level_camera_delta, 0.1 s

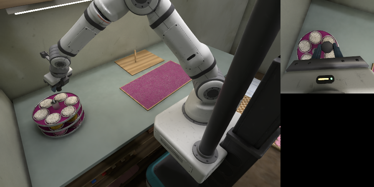R -415 473 595, -47 85 26, 48 0 88, 38. Base. Camera 1469, -3 67 74, 100 4 0

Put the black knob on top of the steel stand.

R489495458499492501489
